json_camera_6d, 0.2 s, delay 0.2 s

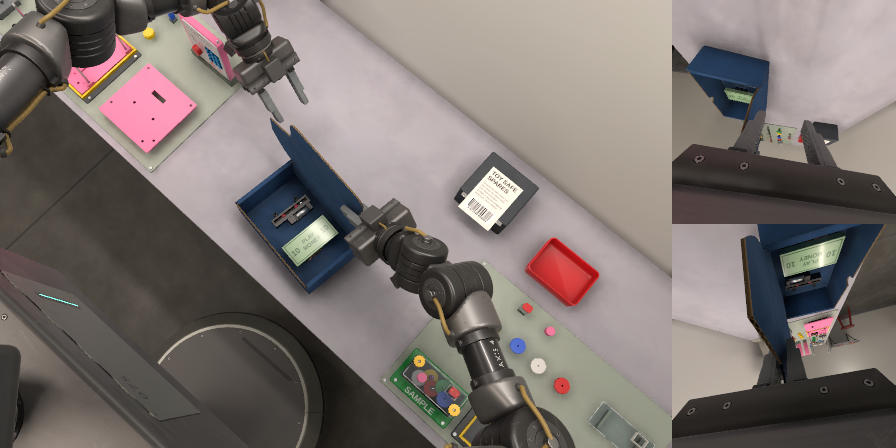R 28 -27 1075, -50 -43 76, -77 61 -16, 9. L -89 -227 1155, 42 68 61, 77 -62 16, 50. Base. Camera 1222, -1 -26 -97
{"right": {"position": [0.028, -0.027, 1.075], "rotation": [0.397, 0.664, 0.634, -0.773, 0.615, -0.159], "gripper": 0.009}, "left": {"position": [-0.089, -0.227, 1.155], "rotation": [-0.485, -0.402, 0.777, 0.770, -0.617, 0.161], "gripper": 0.050}, "base": [0.000, 0.000, 0.000]}

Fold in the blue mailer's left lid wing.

{"right": {"position": [0.028, -0.027, 1.075], "rotation": [0.397, 0.664, 0.634, -0.772, 0.615, -0.160], "gripper": 0.000}, "left": {"position": [-0.091, -0.224, 1.155], "rotation": [-0.482, -0.395, 0.782, 0.770, -0.617, 0.163], "gripper": 0.050}, "base": [0.000, 0.000, 0.000]}
